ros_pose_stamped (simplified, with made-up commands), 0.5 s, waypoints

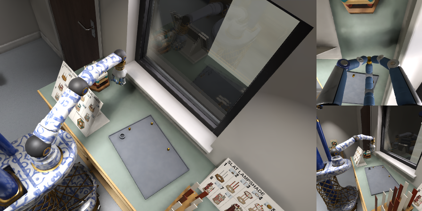R 676 144 192, 0 0 -100, 87 -49 0, 11, tips 0 -14 146, 12 7 146, -11 6 146. Base. Camera 57 -595 1423, 47 30 -83, 70 -69 15
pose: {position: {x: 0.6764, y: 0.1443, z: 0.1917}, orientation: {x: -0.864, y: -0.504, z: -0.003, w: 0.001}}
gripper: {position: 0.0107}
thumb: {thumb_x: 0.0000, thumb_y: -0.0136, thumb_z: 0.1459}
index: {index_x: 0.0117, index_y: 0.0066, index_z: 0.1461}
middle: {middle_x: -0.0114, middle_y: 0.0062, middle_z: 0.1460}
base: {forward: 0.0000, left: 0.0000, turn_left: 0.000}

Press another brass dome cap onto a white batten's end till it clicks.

pose: {position: {x: 0.6761, y: 0.1442, z: 0.1921}, orientation: {x: -0.864, y: -0.504, z: -0.003, w: 0.001}}
gripper: {position: 0.0000}
thumb: {thumb_x: 0.0000, thumb_y: -0.0084, thumb_z: 0.1437}
index: {index_x: 0.0047, index_y: 0.0026, index_z: 0.1421}
middle: {middle_x: -0.0036, middle_y: 0.0021, middle_z: 0.1421}
base: {forward: 0.0022, left: 0.1040, turn_left: 0.000}
